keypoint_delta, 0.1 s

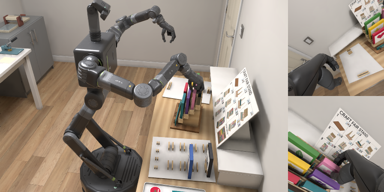R 289 865 1298, 1 100 0, 97 -1 -25, 18, tips 15 30 124, 24 63 125, 6 63 125, -10 43 56, -22 42 51. L 164 769 1806, 0 100 0, -98 0 18, 28, tips 15 -25 124, 23 -68 125, 6 -68 125, -10 -40 66, -21 -39 59. Base. Camera 1128, -1 57 82, 100 1 0

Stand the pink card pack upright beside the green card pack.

R500500500490500503510499498t500495500i500505500m500505500r500498504l500498503 L500500500495500501504500499t500500500m500499500r500500499l500500500 B500500500
